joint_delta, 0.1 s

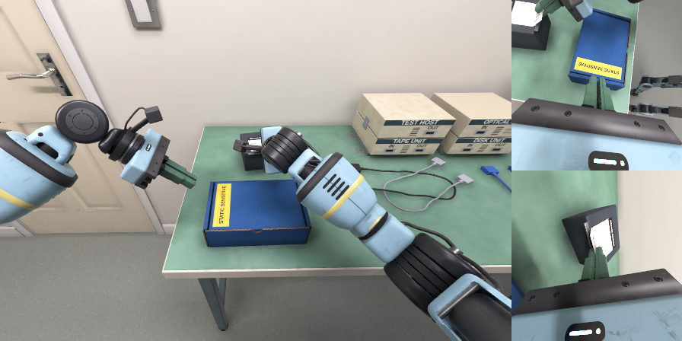R joints 84 7 -50 77 11 -67 131, 731 -38 93, 80 12 -59, 58 10 81, 0. L joints 90 42 -50 94 100 -77 134, 558 138 143, 4 -70 -71, -100 -3 -3, 4. Torso joints 382. Base. Head -1 42. Camera 207 -1 488, 74 -1 -67, -1 -100 0

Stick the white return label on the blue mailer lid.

R516497510508512476489501 L500500500500500500500503 B500500500
